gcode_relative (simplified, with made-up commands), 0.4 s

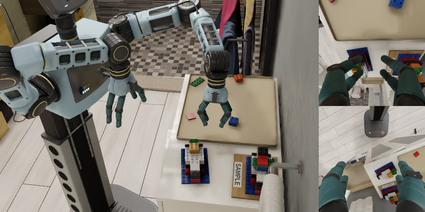R 338 -84 285, 0 0 -100, 0 100 0, 112, tips 19 -66 131, 19 66 131, -19 66 131, -19 -66 131. L 522 146 127, 8 -26 -96, 94 35 -2, 39, tips 19 27 131, 19 -28 131, -19 -28 131, -19 27 131. Base. Camera 984 -759 1062, -47 61 -64, 83 55 -8

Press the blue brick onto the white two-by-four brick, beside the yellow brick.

T1 G91 G1 X0.0 Y0.3 Z0.0
T2 G91 G1 X7.3 Y77.0 Z-25.2 A0.3 B-0.7 C-7.4 S38.8
